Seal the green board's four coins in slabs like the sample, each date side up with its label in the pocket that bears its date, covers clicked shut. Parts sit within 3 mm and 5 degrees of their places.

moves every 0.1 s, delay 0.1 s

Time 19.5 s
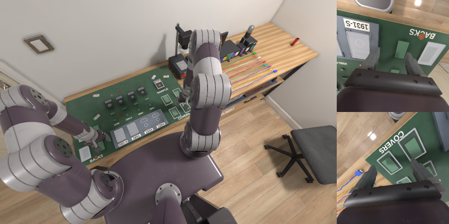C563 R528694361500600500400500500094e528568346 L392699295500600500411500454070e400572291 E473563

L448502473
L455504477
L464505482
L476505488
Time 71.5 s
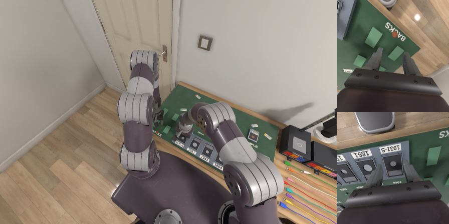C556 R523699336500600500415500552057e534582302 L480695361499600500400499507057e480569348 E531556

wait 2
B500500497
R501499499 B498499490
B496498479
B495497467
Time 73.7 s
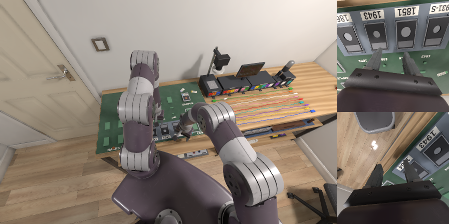C556 R523699337500600500415500552057e533582303 L480695361499600500400499507057e479569348 E531556

B499499492
B501501493
B502504485
B504507474
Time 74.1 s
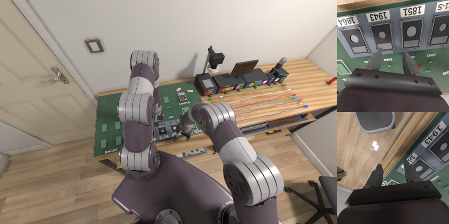C556 R523699337500600500415500552057e534582302 L480695361499600500400499507057e480569348 E531556

B505509462
B507511452
B508513444
B509515437
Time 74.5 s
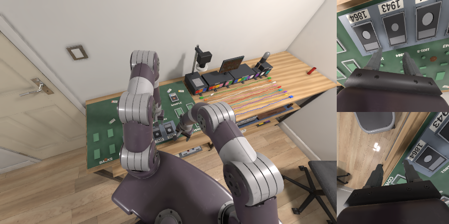C556 R523699337500600500415500552057e533582302 L480695361499600500400499507057e478569347 E531556

B510516431
B511517427
B511518424
B511518423
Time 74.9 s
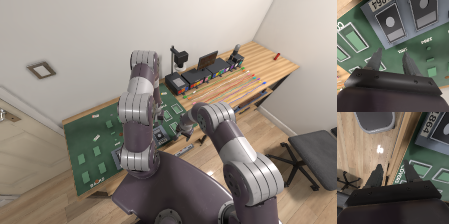C556 R524699337500600500415500552057e534582302 L480695361499600500400499507057e480569348 E531556

B511518424
B511517427
B510516431
B509515437
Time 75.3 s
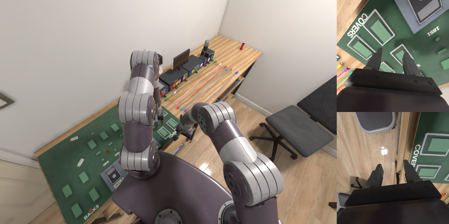C556 R524699336500600500415500552057e533582301 L480695361499600500400499507057e478569346 E531556

B508513444
B507511453
B505509463
B504506473
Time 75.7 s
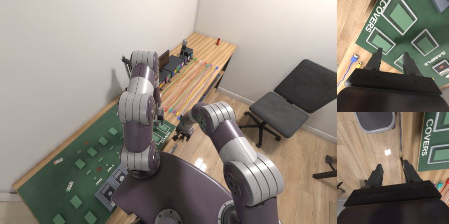C556 R523699336500600500415500552057e534582301 L480695360499600500400499507057e480569347 E531556

B502503484
hold
hold
hold
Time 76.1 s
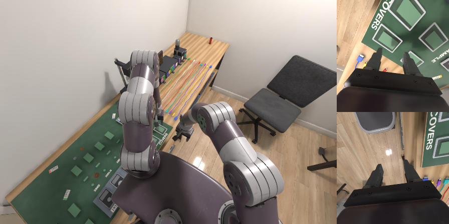C556 R523699337500600500415500552057e534582302 L480695361499600500400499507057e480569348 E531556

hold
hold
hold
hold
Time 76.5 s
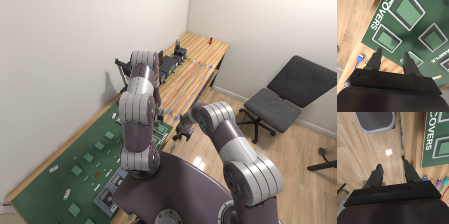C556 R523699337500600500415500552057e534582302 L480695361499600500400499507057e480569348 E531556

L493500503500503500500
L483502508500506500477
L472504515500510500500
L464506521500514500500
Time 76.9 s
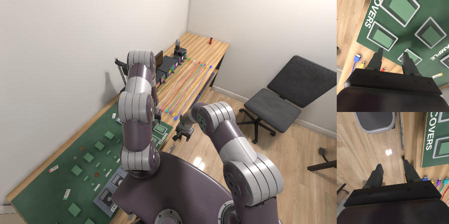C556 R523699337500600500415500552057e534582302 L473696365500600500401500517034e473570350 E531556

L457507525500516500500
L452507527501517500500
L450506528501518501500
L451505528501519501500
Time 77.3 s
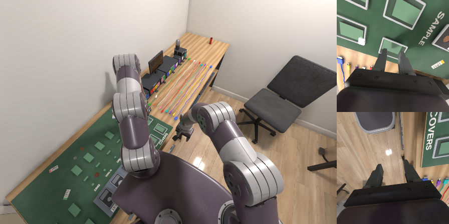C556 R524699336500600500415500552057e534582302 L453700377501600500409501541034e459577353 E531556

L451505528500519501500
L451505528500518501500
L451505528501518501500
L452505527501518501500
